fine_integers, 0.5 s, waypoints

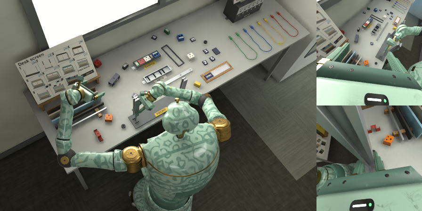R 442 97 900, -18 77 -61, 97 23 0, 26. L 519 309 1172, 45 -65 -61, -82 -57 0, 110. Base. Camera -366 397 2642, 41 -23 -88, -35 -93 8
44206,9701,90036,-14453,-18298,-7091,2557,51857,30898,117185,22256,-11557,10865,11000,0,0,0

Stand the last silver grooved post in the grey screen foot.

44141,9711,83011,-14486,-18325,-7099,1513,51843,30888,117195,22252,-11557,10872,11000,-25,12,-6
